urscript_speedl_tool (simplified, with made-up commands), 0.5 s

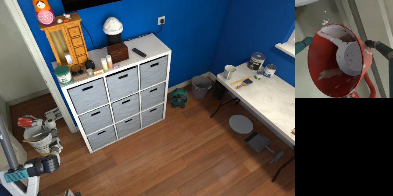R -1288 1738 1264, -98 10 16, -18 -78 -60, 124, tips 0 -84 200, 55 30 205, -51 29 205. Base. Camera 2292, 0 74 68, 100 0 0

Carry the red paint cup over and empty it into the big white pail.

speedl(in_tool([0.000, 0.000, 0.000, 0.00, 0.00, 0.00]), a=5)
rq_move(95)
set_thumb([0.000, 0.000, 0.000])
set_index([0.000, 0.000, 0.000])
set_middle([0.000, 0.000, 0.000])
set_base([0.000, 0.000, 0.000])
